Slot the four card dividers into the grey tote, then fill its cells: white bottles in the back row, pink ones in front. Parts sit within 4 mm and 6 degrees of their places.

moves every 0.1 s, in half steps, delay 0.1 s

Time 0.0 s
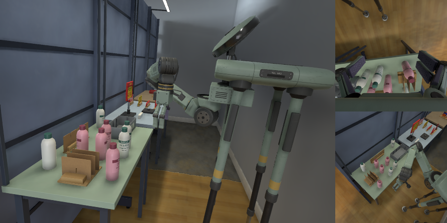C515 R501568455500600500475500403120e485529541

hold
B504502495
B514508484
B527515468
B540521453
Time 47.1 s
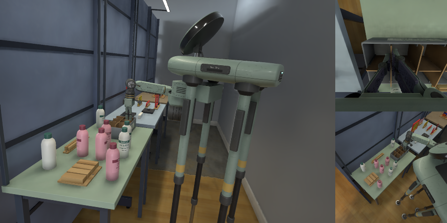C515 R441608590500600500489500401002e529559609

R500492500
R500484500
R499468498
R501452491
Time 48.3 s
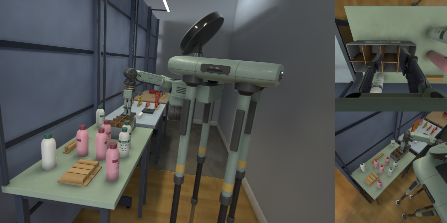C515 R445587562500600501489501401046e521544606

R513476389e446456479
R513476387e440452475
R513476389e435458472
R513476387e413478472
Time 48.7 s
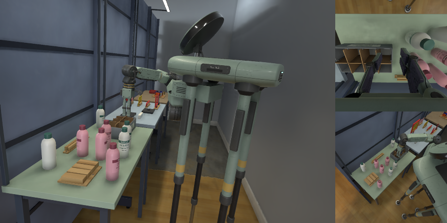C515 R448582539500600501489501401046e510534602

R514476386e396496470
R513478389e394494459
R513480389e394490449
R513484387e393492439
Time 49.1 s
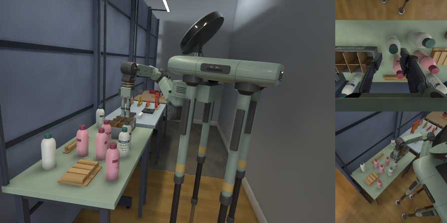C515 R451577516500600501489501401046e491530595

R513494389e388504432
R512508402e397516433
R509524435e422532454
R504532469e457532479
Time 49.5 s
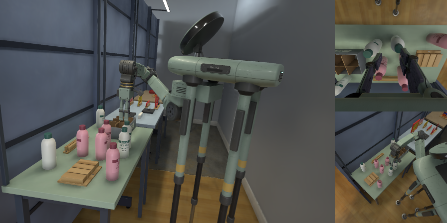C515 R453576494500600501489501401046e469529581

R499526492
hold
hold
hold
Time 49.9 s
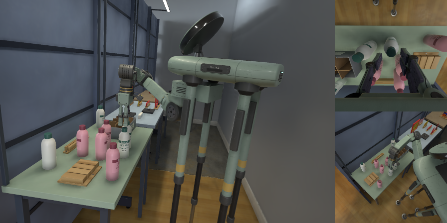C515 R453580490500600500489500401046e463533578

R500516500
R499530498
R497540499
R498536501500500500477
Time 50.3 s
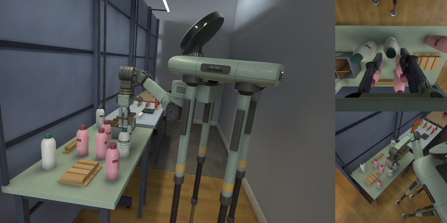C515 R453583489500600500489500401046e463535578

R500526500
R500514500
hold
hold
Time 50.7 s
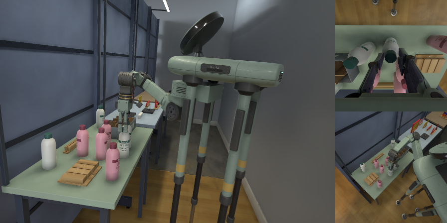C515 R453589489500600500489500401033e462537579

R500500500
hold
R500500500500500500494
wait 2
R500476500
R500448500
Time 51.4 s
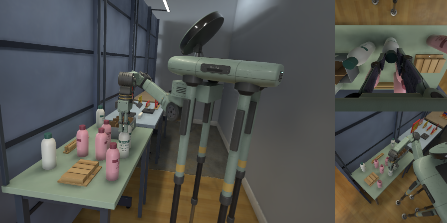C515 R453589489500600500489500401028e462537579

R500418500
R500398500
R499386503
R496386508
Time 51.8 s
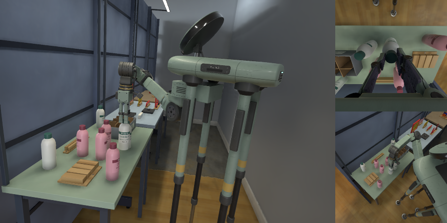C515 R453574490500600500489500401028e464532577

R486396526e523466498
R476406547
R465426568
R456444584
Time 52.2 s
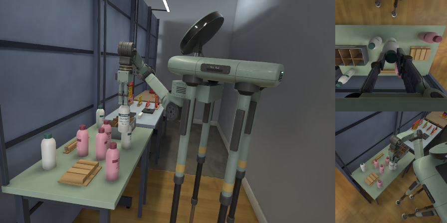C515 R451552495500600500489500401028e468525577

R448466597e541512543
R447482600e559498545
R447492602e566492542
R448496604e562494535
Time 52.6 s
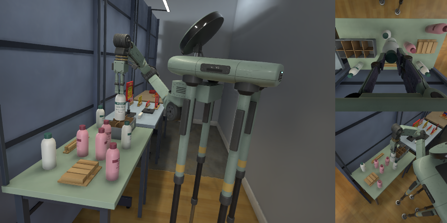C515 R441544513501600499489499401028e475527584

R447502602e551498529
R447508602e540504524
R449522599e528516524
R451538594e523524524
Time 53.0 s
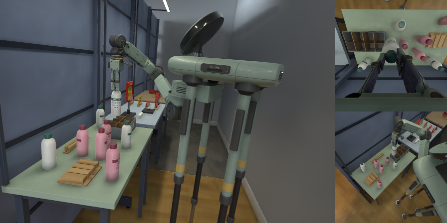C515 R430544534500600499489500401028e486527591

R459560576e529516521
R469574556e529518521
R483568529e518522519
R493552511e507524514
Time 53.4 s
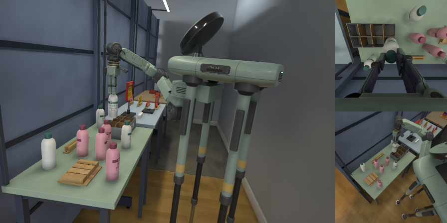C515 R422555550501600500489500401028e491531595

R498528501
hold
hold
hold
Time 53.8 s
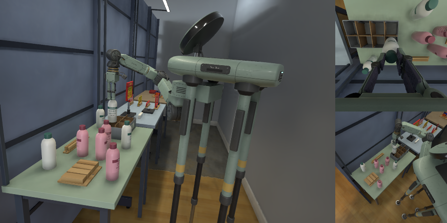C515 R421563552500600500489500401028e492534597

hold
R501506497
R501516497
R499536498
R500554500
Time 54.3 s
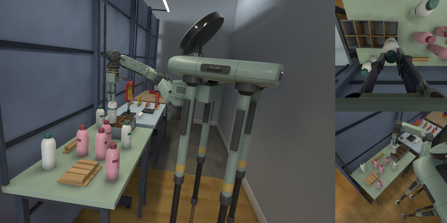C515 R421565551500600500489500401028e492535598

R500574500
R500580500
R500572500
R502556499
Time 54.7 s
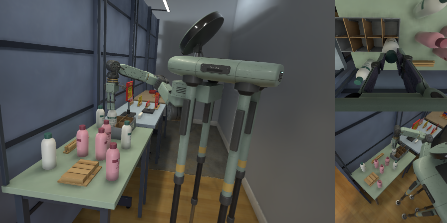C515 R421580551500600500489500401028e493542601

R502538499
R500522500
R500508500
hold
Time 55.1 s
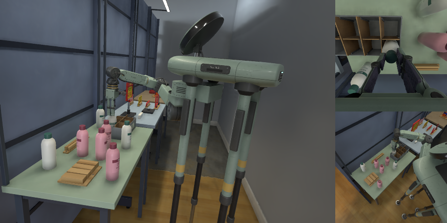C515 R421588551500600500489500401028e493547602

hold
hold
hold
R500502500500500500518
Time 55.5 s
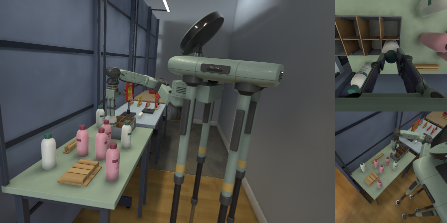C515 R421588551500600500489500401028e493547602

R500500500
R500494500
R500484500
R499468498
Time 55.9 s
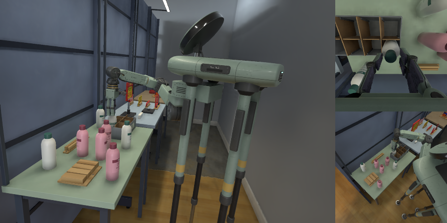C515 R421587551500600500489500401046e493547602

R495454491
R485448465
R473450435
R464462411e433460454
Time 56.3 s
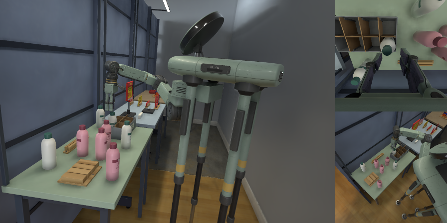C515 R419578547500600500489500401046e490542600

R459474402e428462447
R458486400
R457490399
R458494400
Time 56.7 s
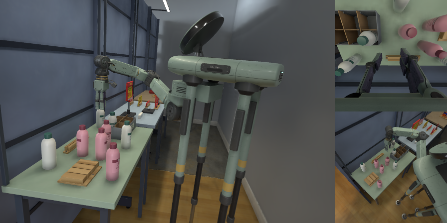C515 R411573527500600500489500401046e476535589

R458494400
R457496399
R457496399
R458494400
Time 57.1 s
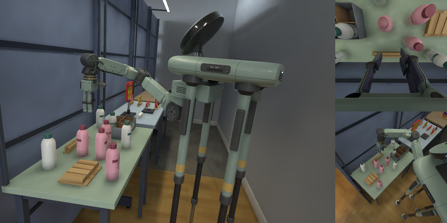C515 R402572506501600500489500401046e461532574

R457494399
R456494397
R458496400
R457496399
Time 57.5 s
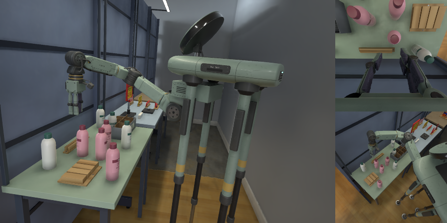C515 R393571485501600500489500401046e449531556

R458498400
R457504399
R458512400
R461526408
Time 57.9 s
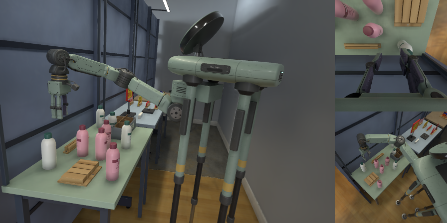C515 R384571464501600500489500401046e441532534

R467538425
R479546452
R489544481
R496526499
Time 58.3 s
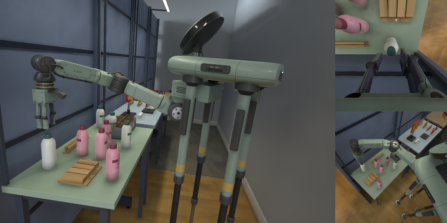C515 R379578451501600500489501401046e438537516

R499510503
hold
hold
R500516500
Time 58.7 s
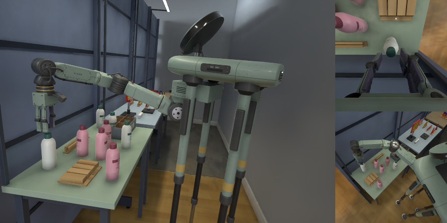C515 R379580451500600500489500401046e437538517

R500532500
R500540500
R498536501500500500477
R498526501
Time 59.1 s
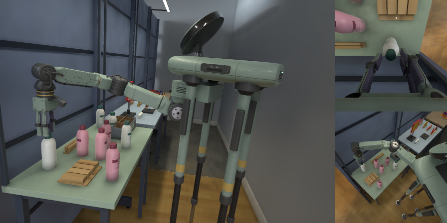C515 R379586451500600500489500401046e436540519

R500516500
hold
hold
hold
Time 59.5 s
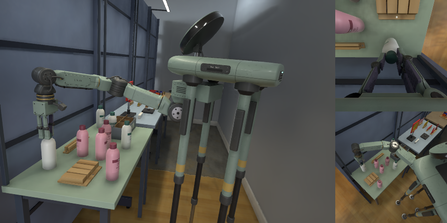C515 R379589451500600500489500401028e436542519

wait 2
R499476504
R500452511
R501428533
R505422560
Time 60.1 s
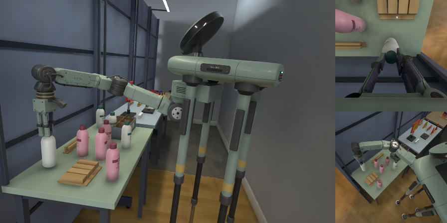C515 R378585452500600500489500401028e436540519

R506426587
R506440600e523464577
R506456606e525470580
R505460609
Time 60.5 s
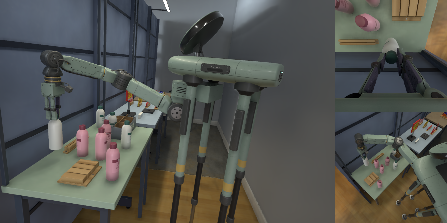C515 R380571467500600500489500401028e440533531

R508466610
R509468609
R516468609
R520466610
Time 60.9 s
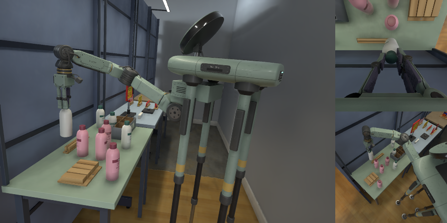C515 R381564490500600500489500401028e446529547

R525466606
R530466606
R537468604
R544466603
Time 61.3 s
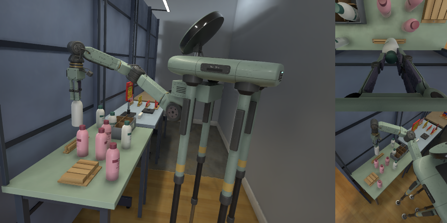C515 R386558512500600500489500401028e455527563

R548466599
R552466598e565486557
R559468594e569488556
R564468590e572492553
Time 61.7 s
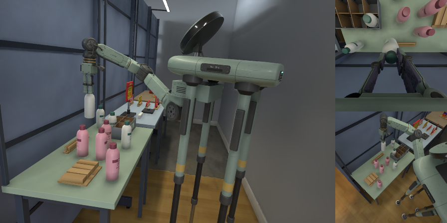C515 R396551533500600500489500401028e467525576

R568466588e573494550
R567468586e571498545
R567468586e572498542
R566476585e576494534
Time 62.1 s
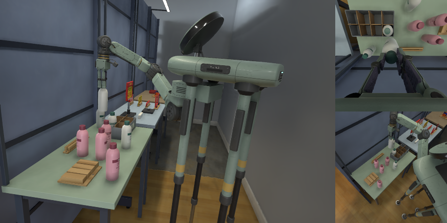C515 R409545551499600500489500401028e482523587

R557506571e572506536
R547542560e563526539
R525576535e541544538
R510590516e524548532
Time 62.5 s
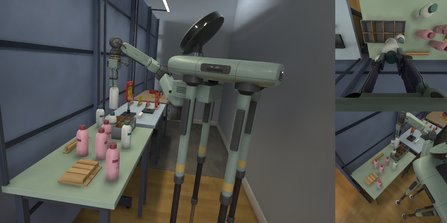C515 R421546566499600500489500401028e497525595

R503578501e510540522
R502552499e507526514
R500524500
R500506500
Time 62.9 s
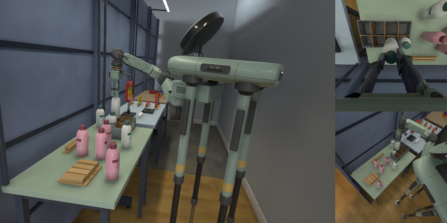C515 R423562568500600500489500401028e501534600

hold
hold
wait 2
R501506497
R503516497
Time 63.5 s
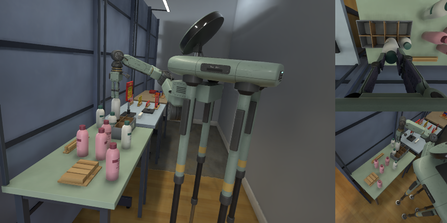C515 R423563568500600500489500401028e501534600

R501536497
R500554500
R500572500
R502578499
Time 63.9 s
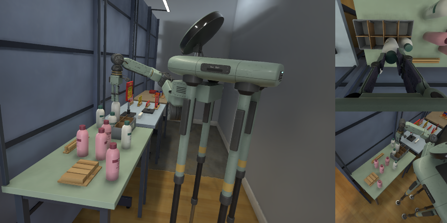C515 R423570567500600500489500401028e501538602

R502572499
R500560500
R500538500
R500522500
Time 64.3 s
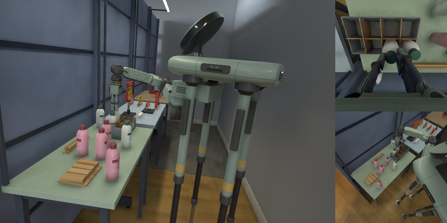C515 R423585567500600500489500401028e503545605

hold
hold
hold
hold
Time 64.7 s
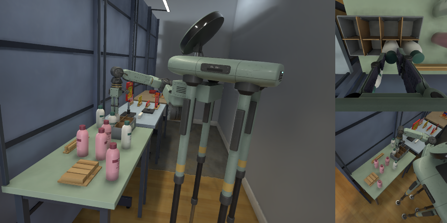C515 R423588567500600500489500401028e503547605

hold
hold
R500502500500500500518
R500500500
R500496500
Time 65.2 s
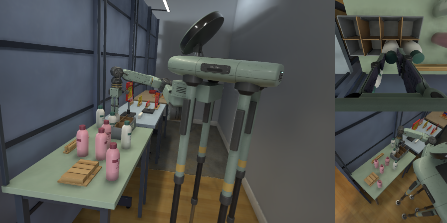C515 R423588567500600500489500401030e503547605

R500486500
R501468497
R507452489
R521446463
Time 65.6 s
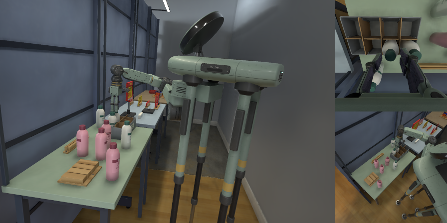C515 R423584567500600500489500401046e503545605

R538450433e504460488
R549466412e507464489
R555480404e502468489
R557492399
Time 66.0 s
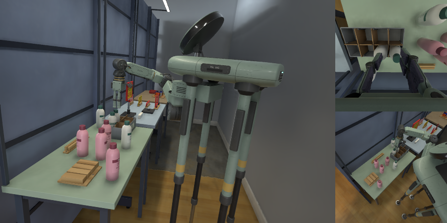C515 R431575553500600501489501401046e503538602

R556498401
R557500399
R556504401e481470481
R555510404497500499500e474474480
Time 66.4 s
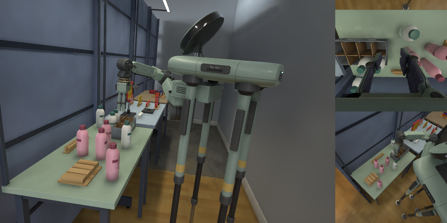C515 R443574533500600501489501401046e501532599

R550518410e452500485
R533528439e453520493
R516532469
R506524487
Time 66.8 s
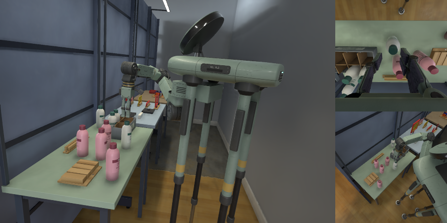C515 R451579518500600501489501401046e493531596

hold
hold
hold
R500514500
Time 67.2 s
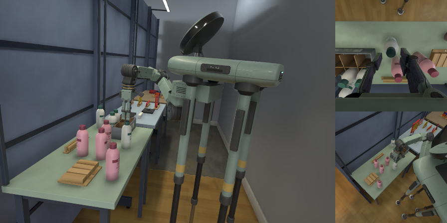C515 R452581516500600500489500401046e492532596

R499530498
R499538498
R499536498500500500477
R500526500
